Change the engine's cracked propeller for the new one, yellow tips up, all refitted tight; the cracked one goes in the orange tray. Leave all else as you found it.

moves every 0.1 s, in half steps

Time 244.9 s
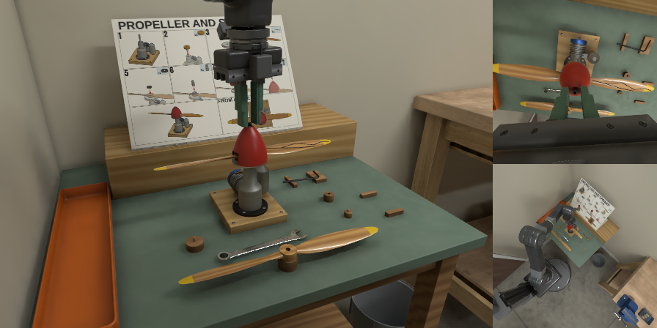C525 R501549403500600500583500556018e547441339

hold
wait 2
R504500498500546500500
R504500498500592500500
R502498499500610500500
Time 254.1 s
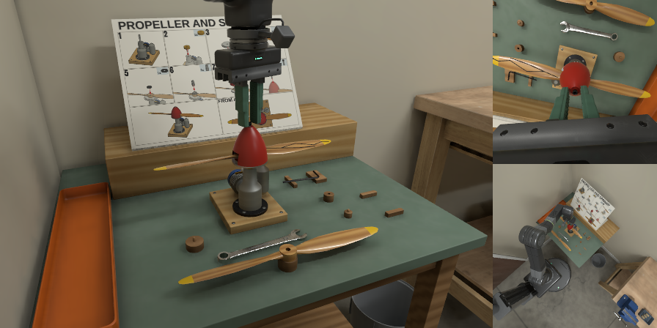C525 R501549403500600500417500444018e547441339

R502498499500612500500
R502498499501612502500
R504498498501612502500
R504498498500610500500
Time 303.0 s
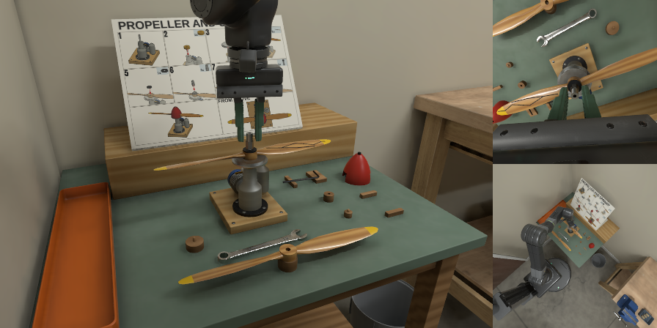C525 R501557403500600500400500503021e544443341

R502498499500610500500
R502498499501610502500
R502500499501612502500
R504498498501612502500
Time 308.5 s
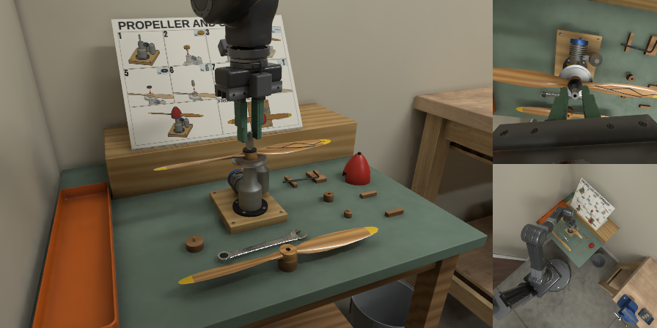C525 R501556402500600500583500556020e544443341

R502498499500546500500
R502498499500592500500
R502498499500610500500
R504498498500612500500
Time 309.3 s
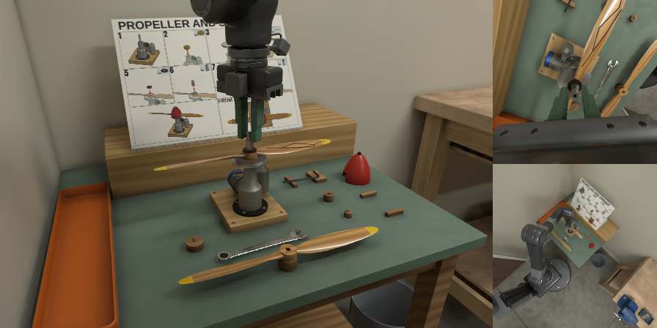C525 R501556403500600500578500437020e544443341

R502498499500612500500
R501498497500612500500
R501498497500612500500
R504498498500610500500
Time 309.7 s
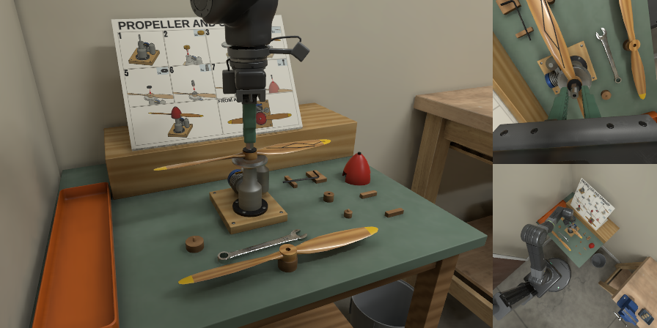C525 R501556402500600500496500400020e544443341

R504498498498610501500
R502498499498612501500
R502498499500612500500
R502500499500612500500
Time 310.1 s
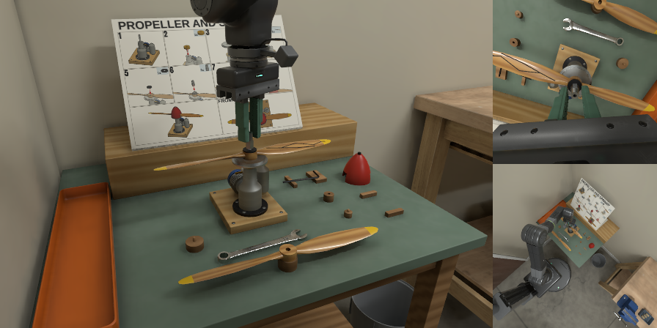C525 R501556403500600500424500436020e544443341

R502500499501612502500
R502498499501612502500
R504498498500612500500
R504498498500612500500
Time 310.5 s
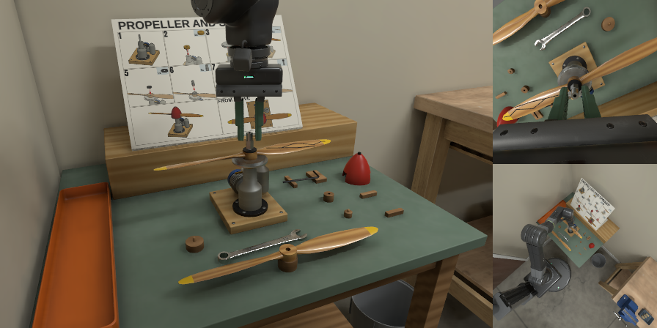C525 R501556403500600500400500503020e544443341

R502498499500612500500
R501498497500612500500
R501498497500612500500
R502498499501612502500
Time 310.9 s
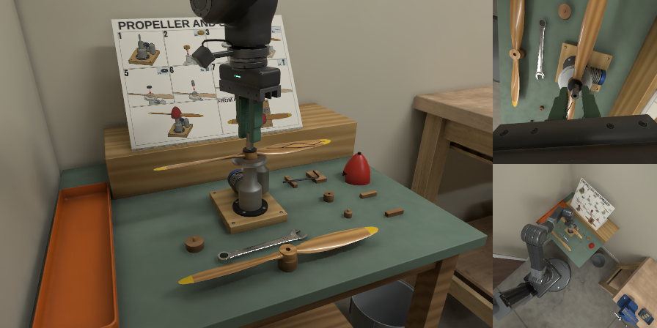C525 R501556402501600500443500582020e544443341

R502498499501612502500
R504498498500612500500
R502498499500610500500
R502498499500604500500
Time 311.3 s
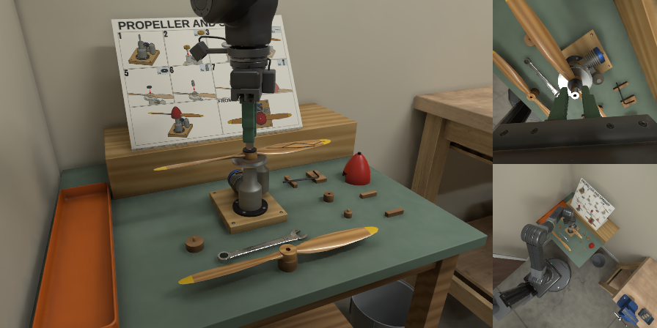C525 R501556403500600500523500597020e544443341

R502498499501566502500
hold
R504498498500504500500
R502500499500500500479
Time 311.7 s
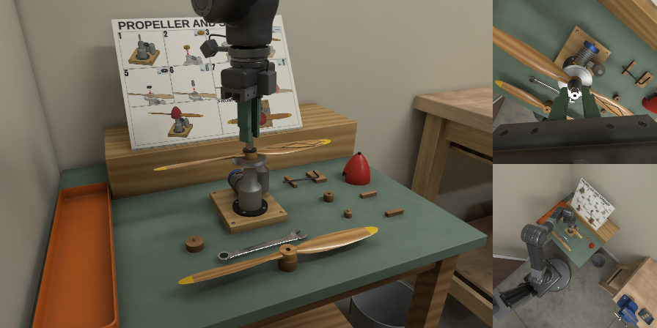C525 R501556403500600500550500587020e545443341

R502500499
hold
hold
R504498498500492500500
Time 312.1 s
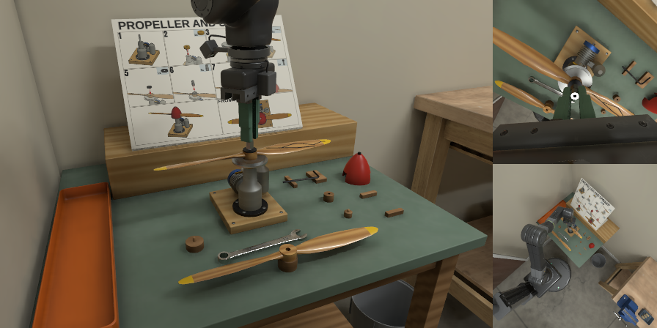C525 R501556403500600500550500587011e544443341

R504498498500454500500
R502498499500412500500
R502496499500392500500
R504496498500388500500
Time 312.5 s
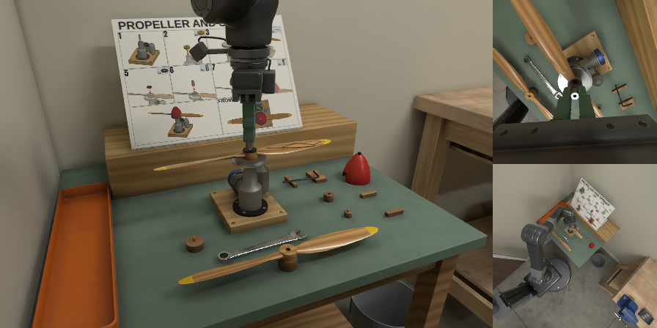C525 R501556403500600500508500600011e544443341

R504496498502388499500
R504496498502388499500
R502498499500388500500
R502498499500390500500
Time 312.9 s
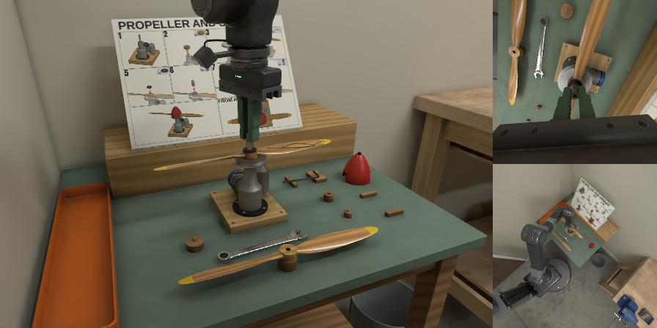C525 R501556403500600500432500573011e544443341

R502498499500390500500
R502498499500388500500
R502498499502388499500
R502498499502388499500
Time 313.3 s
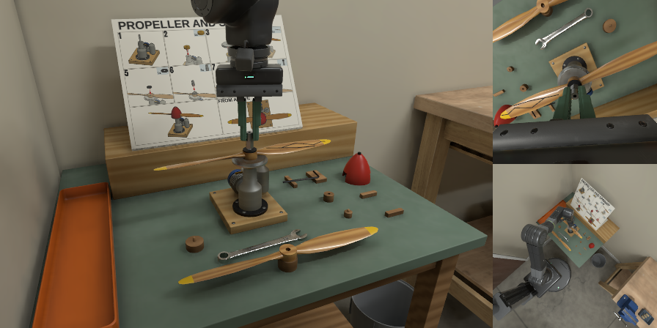C525 R501556403500600500401500489011e544443341

R502498499500388500500
R502498499500388500500
R502498499502388499500
R502496499502388499500
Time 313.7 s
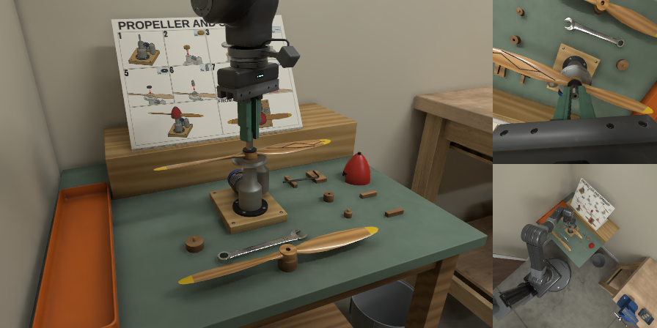C525 R501556403500600500433500426011e544443341

R502496499500388500500
R502496499500388500500
R502498499500388500500
R502498499500388500500
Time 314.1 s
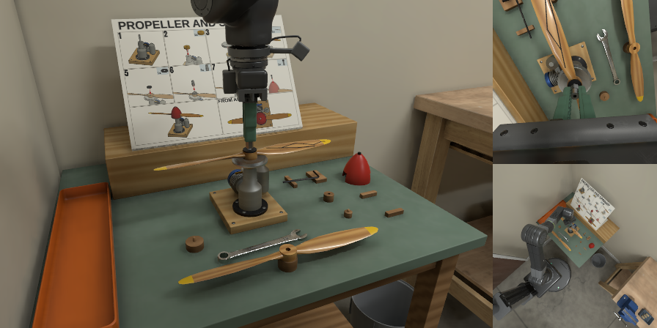C525 R501556403500600500521500402011e544443341

R502498499500388500500
R502498499500388500500
R502498499500388500500
R502498499500388500500
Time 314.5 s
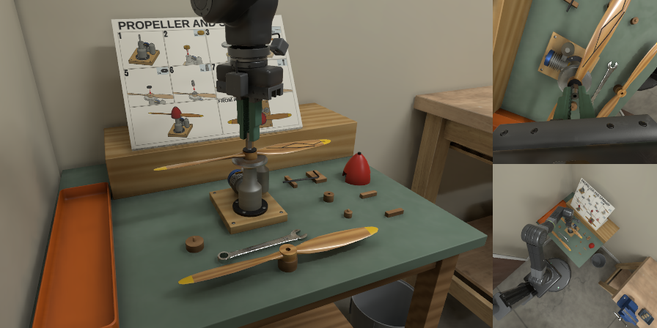C525 R501556403500600500586500450011e544443341

R502498499500388500500
R502498499500390500500
R502498499501390502500
R502498499501396502515
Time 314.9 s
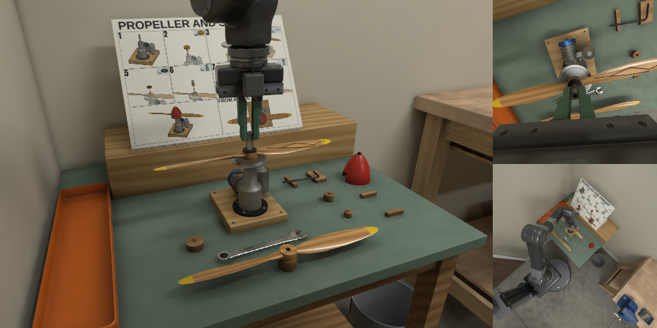C525 R501556403500600500596500529011e544443341

R502498499500434500510
R502498499502476499500
hold
R503498497
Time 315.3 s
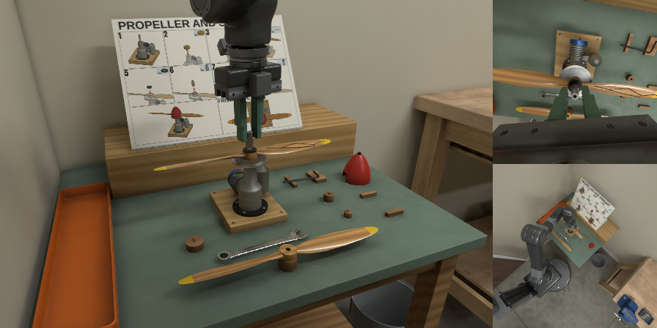C525 R501556403500600500583500556021e544443341

hold
hold
hold
R502498499498546501500
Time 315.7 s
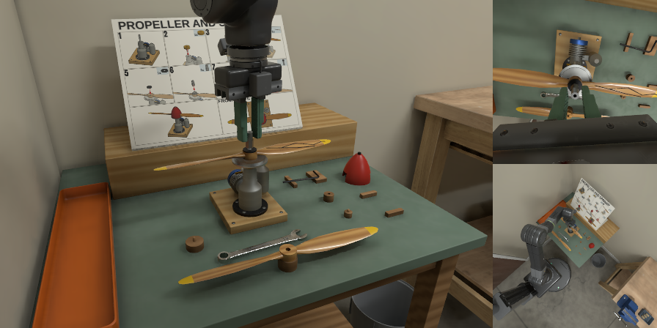C525 R501556402500600500585500553021e544443341

R502498499498592501500
R502498499500610500500
R504498498500612500500
R504498498501612502500
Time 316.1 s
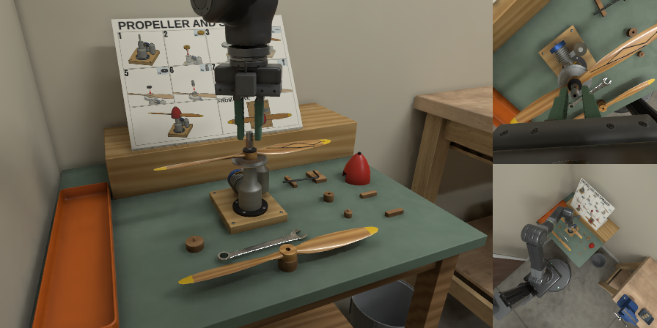C525 R501556403500600500599500485021e544443341

R502498499500612500500
R502498499500612500500
R502498499500612500500
R502498499500612500500
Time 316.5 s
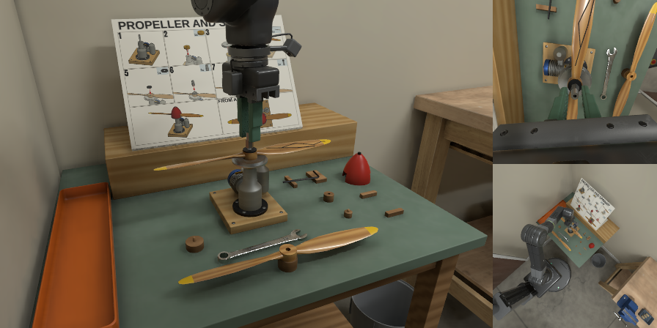C525 R501556403500600500555500416021e545443341

R502498499500610500500
R501500497500610500500
R503498497500612500500
R504498498500612500500
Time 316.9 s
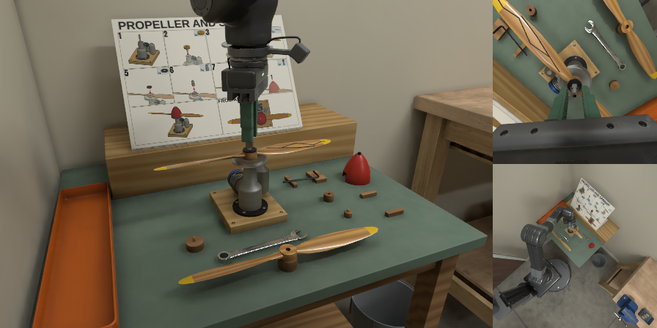C525 R501556402500600500466500406021e544443341

R502498499500612500500
R502498499501612502500
R502498499501612502500
R504498498500612500500
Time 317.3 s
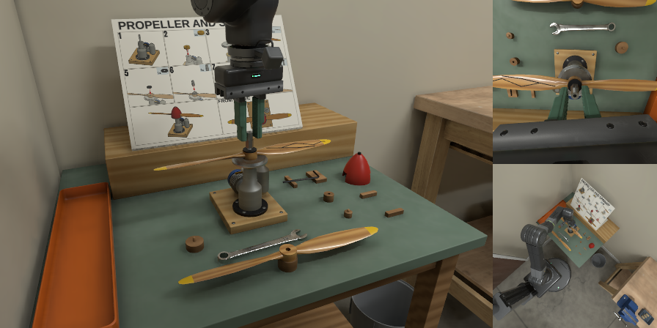C525 R501556403500600500407500462021e545443341

R502498499498612501500
R502498499498612501500
R502498499500612500500
R502500499500612500500
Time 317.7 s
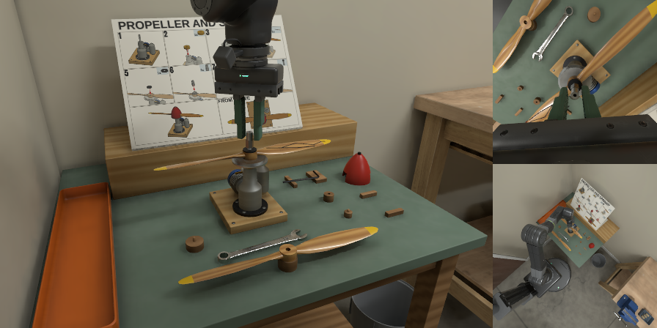C525 R501556403500600500406500534021e544443341

R501500497501612502500
R502498499501612502500
R504498498500610500500
R504498498500610500500
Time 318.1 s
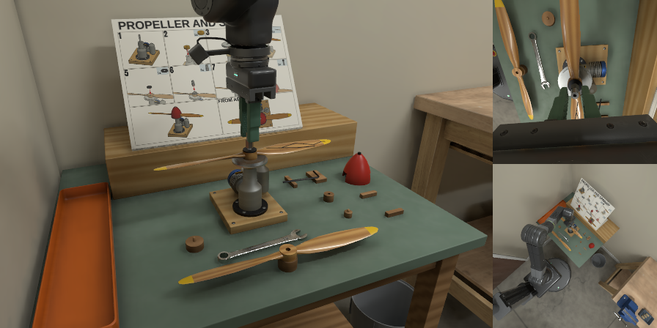C525 R502556403500600500471500596021e545443341

R502498499500612500500
R502498499500612500500
R502498499500604500500
R502498499500566500500
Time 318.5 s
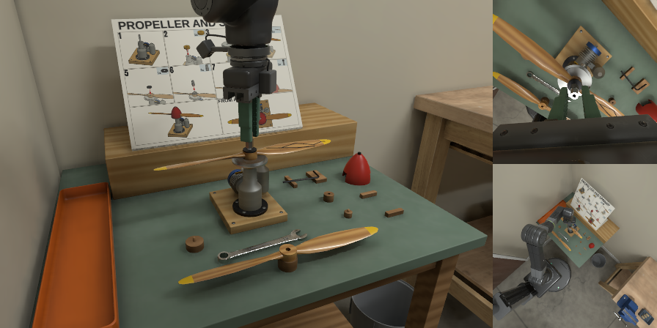C525 R501556403500600500540500592021e544443341

hold
R501498497500504500500
R501498497500500500479
hold
hold
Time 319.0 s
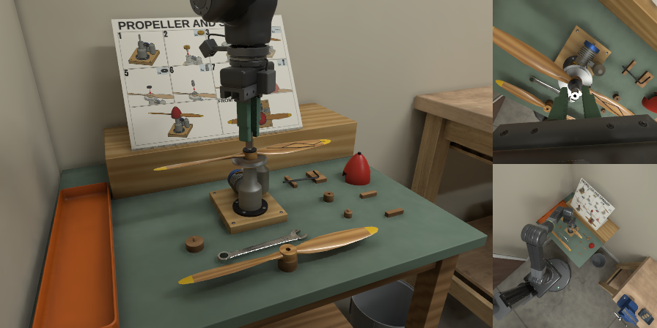C525 R501556403500600500550500587021e544443341

hold
hold
R504500498
R504500498501492502500
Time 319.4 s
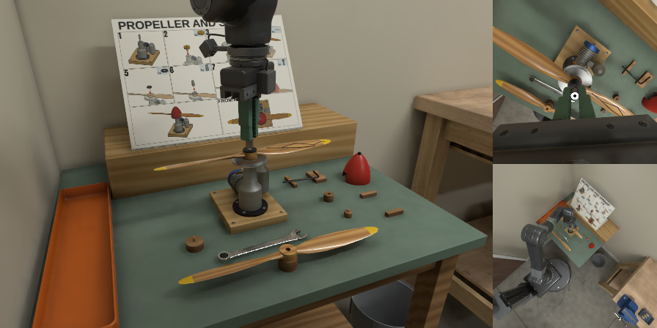C525 R501556403500600500550500587011e544443341

R504500498501454502500
R504500498500412500500
R504500498502392499500
R504500498502388499500
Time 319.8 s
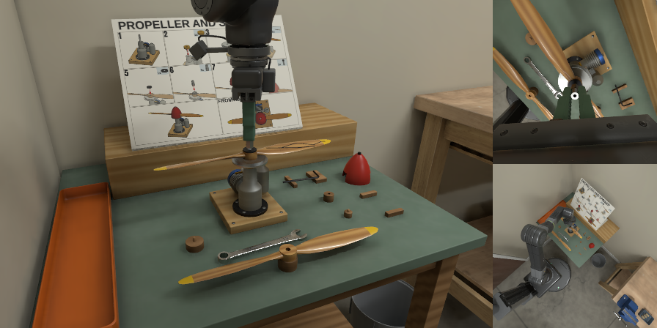C525 R501556403500600500498500600011e545443341

R504498498500388500500
R504498498499388498500
R502498499502388499500
R502498499500388500500
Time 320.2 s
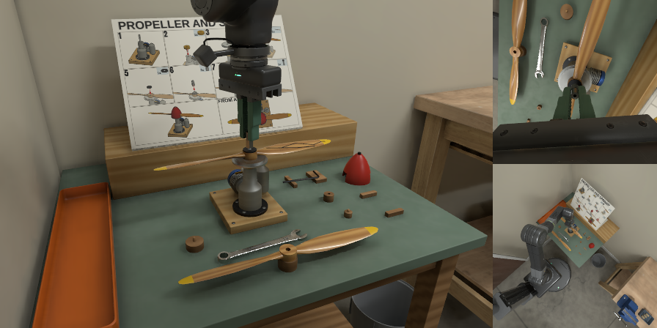C525 R501556403500600500425500566011e545443341

R502498499500388500500
R502498499500388500500
R502498499502388499500
R502500499502388499500
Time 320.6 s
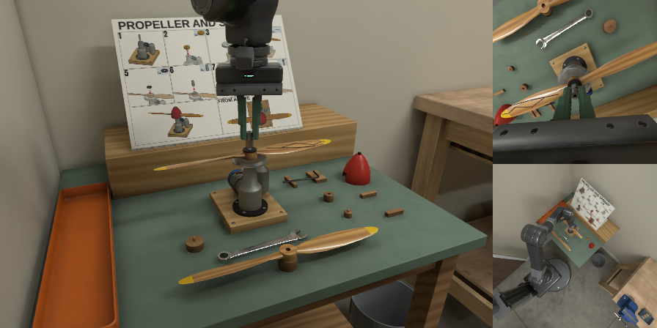C525 R501556403500600500401500489011e545443341

R502500499500388500500
R502498499500390500500
R502498499500390500500
R502498499500388500500
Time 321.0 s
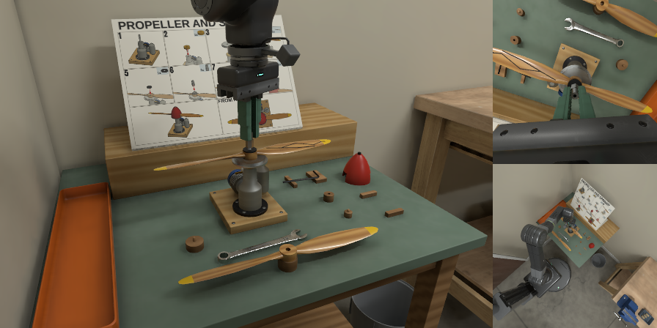C525 R501556403500600500441500419011e545443341

R502498499500388500500
R502498499500388500500
R502498499500388500500
R502498499500388500500
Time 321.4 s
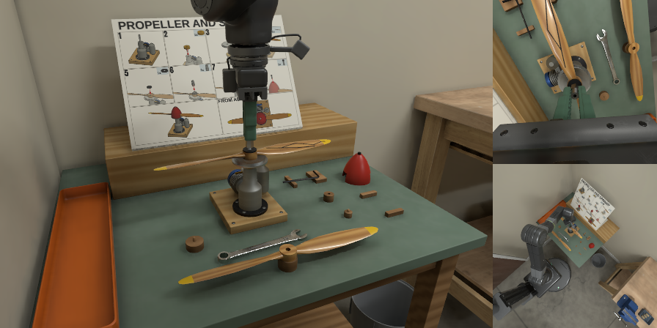C525 R501556403500600500520500402011e545443341

R502498499501388502500
R502498499501388502500
R502498499502388499500
R502498499502388499500
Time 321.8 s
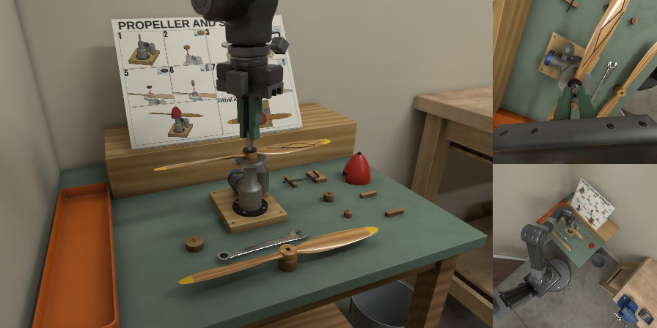C525 R501556403500600500586500449011e545443341

R502498499500388500500
R502498499500388500500
R502498499501388502500
R502498499501396502514
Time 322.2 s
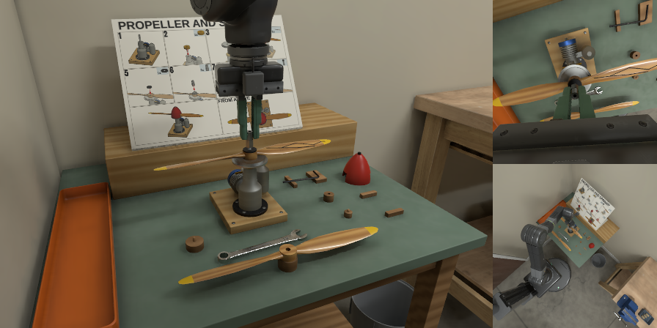C525 R501556403500600500595500530011e545443341

R502500499500434500510
hold
hold
R503498497
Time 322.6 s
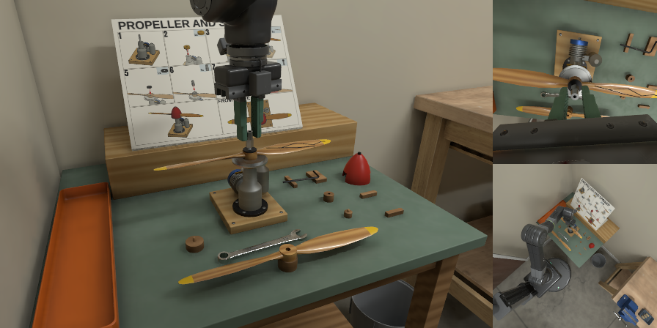C525 R501556403500600500583500556021e544443341

hold
hold
hold
R502498499500546500500
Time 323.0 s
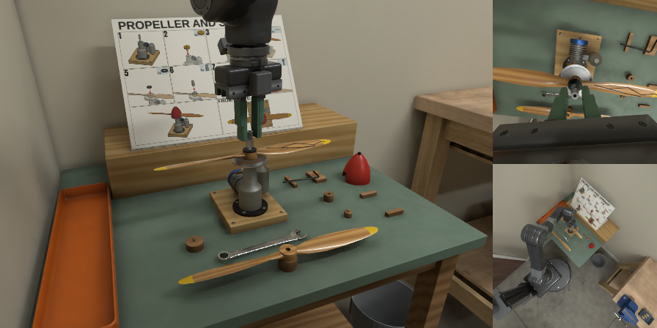C525 R501556403500600500583500556021e545443341

R502498499500592500500
R502498499501610502500
R504498498501612502500
R504498498500612500500
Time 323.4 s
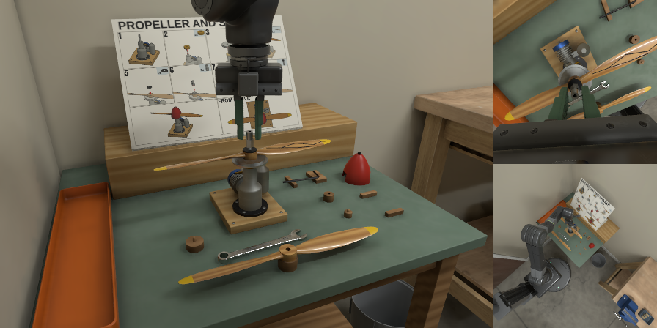C525 R501556403500600500599501485021e545443341

R502498499500612500500
R502498499500612500500
R502498499500612500500
R502498499500612500500
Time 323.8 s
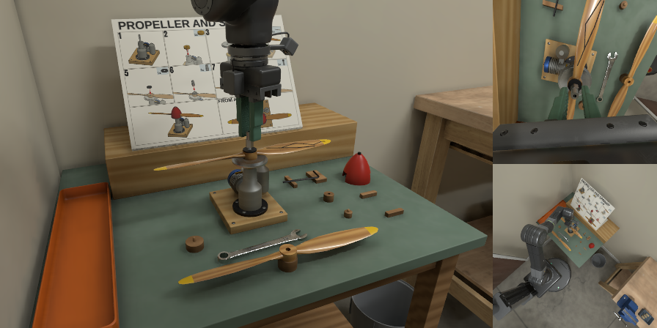C525 R501556403500600500563500423021e545443341

R502498499500612500500
R502498499500612500500
R502500499500612500500
R504500498501610502500
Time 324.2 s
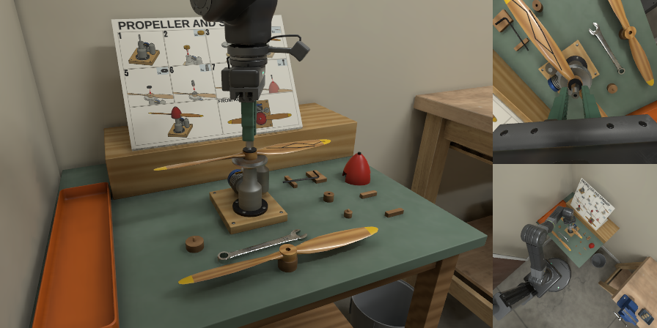C525 R501556403500600500475500403021e544443341

R504498498501610502500
R504496498498612501500
R501498497498612501500
R502500499500612500500
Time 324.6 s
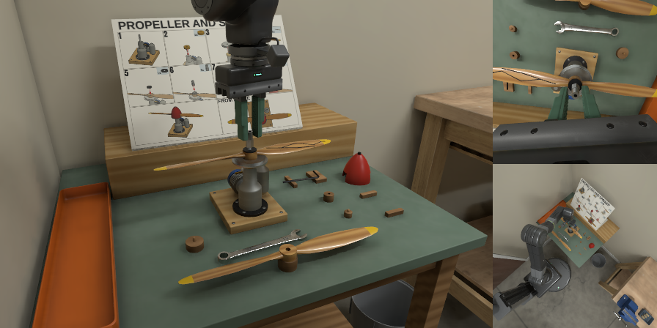C525 R502556403500600500417500444021e545443341

R502498499500612500500
R502498499501612502500
R502498499501612502500
R501498497500612500500
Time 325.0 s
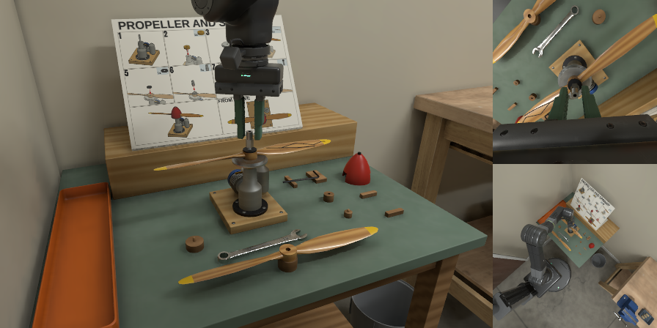C525 R501556403500600500406500534021e545443341

R501498497500612500500
R502500499500612500500
R504498498501612502500
R504498498501612502500
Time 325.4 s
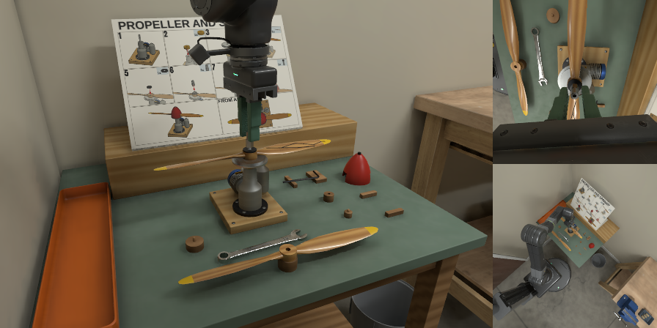C525 R501556403500600500462500592021e545443341

R502498499500612500500
R502498499500612500500
R502498499500604500500
R502498499501564502500
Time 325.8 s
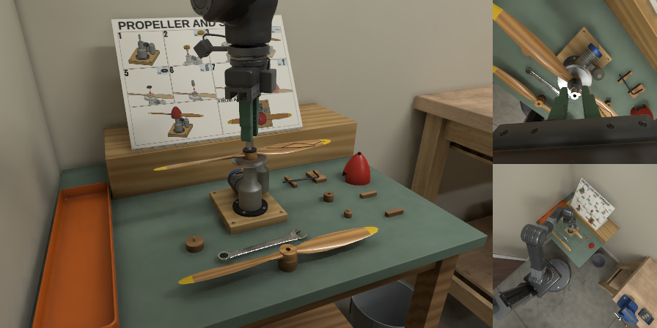C525 R501556403500600500532500595021e545443341

R502498499501524502500
R504498498500504500500
R504498498500500500479
hold
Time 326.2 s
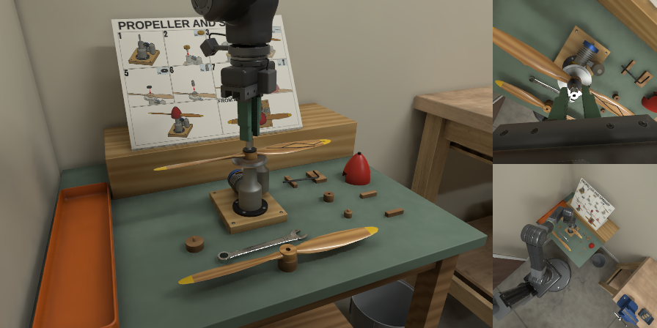C525 R502556403500600500550500586021e545443341

R501498497
hold
hold
hold
R502498499500492500500
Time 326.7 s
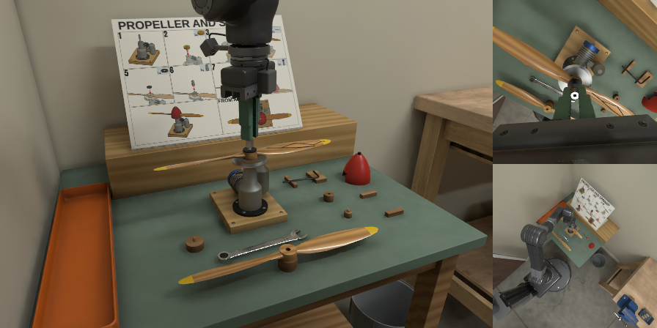C525 R501556403500600500550500586011e545443341

R502498499500452500500
R502498499500412500500
R502498499500392500500
R502498499500390500500
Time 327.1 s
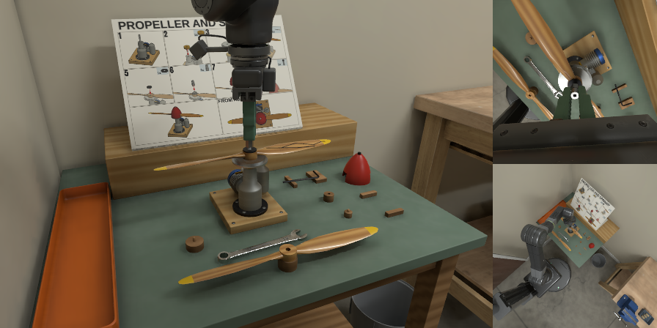C525 R501556403500600500498500600011e545443341

R502498499500388500500
R502498499502388499500
R502498499502388499500
R502498499500388500500
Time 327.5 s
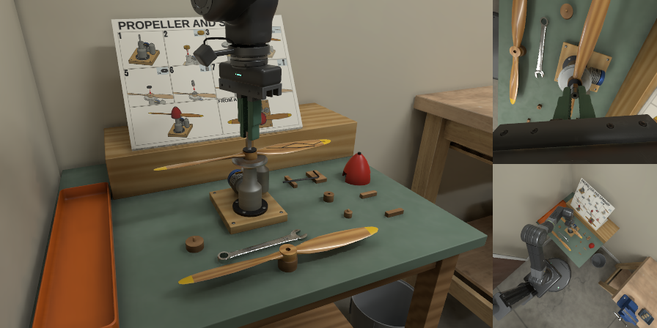C525 R501556403500600500425500566011e545443341

R502498499500388500500
R502498499500388500500
R502498499500388500500
R502498499500388500500
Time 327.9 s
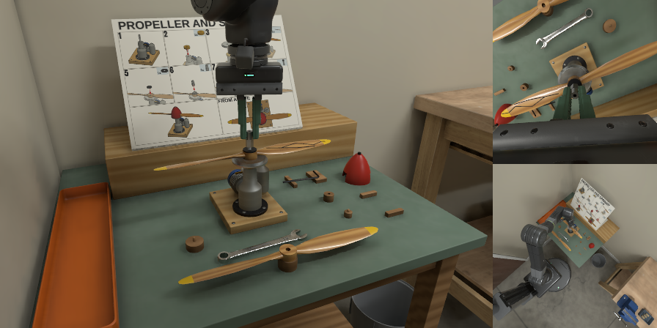C525 R501556403500600500401500488011e545443341

R502498499500388500500
R504498498500390500500
R504498498500390500500
R504498498502388499500
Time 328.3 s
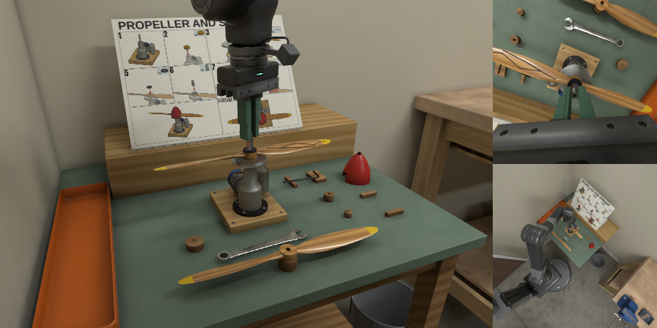C525 R501556403500600500441500419011e545443341

R504498498502388499500
R504498498500388500500
R504498498500388500500
R502498499500388500500
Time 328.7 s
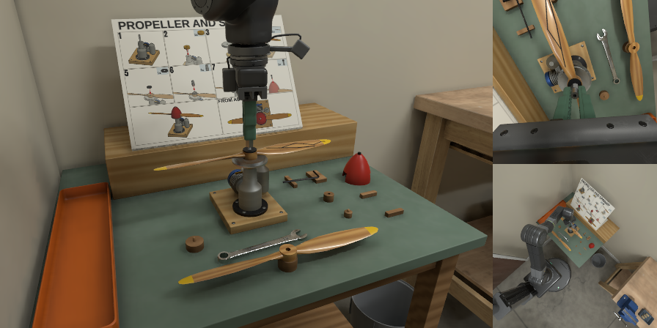C525 R501556403500600500510500401011e545443341

R502498499500388500500
R502498499502388499500
R502498499502388499500
R503498501500388500500
